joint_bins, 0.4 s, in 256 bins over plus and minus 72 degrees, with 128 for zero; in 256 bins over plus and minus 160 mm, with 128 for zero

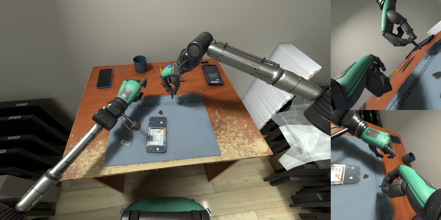R joints 79 31 -74 90 72 -66 0, 546 -26 856, -7 -13 -99, 56 81 -15, 0, tips 13 38 124, 21 51 124, 5 52 121, -9 33 67, -19 34 62. L joints 15 30 -27 103 -3 -7 23, 590 98 824, 73 -26 -63, -52 38 -76, 10, tips 17 -29 107, 18 -65 108, 6 -43 74, -10 -40 66, -21 -40 60. Torso joints 217. Base. Head 0 44. Camera 148 0 1258, 60 0 -80, 0 -100 0

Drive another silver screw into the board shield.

127 119 133 114 159 109 46 1 128 128 128 128 128 128 128 128 128 128 128 128 128 128 128 128 128 128 128 128 128 128 27 128 128 128 128 128 128 128 128 128 128 128 128 128 128 128 128 128 128 128 128 128
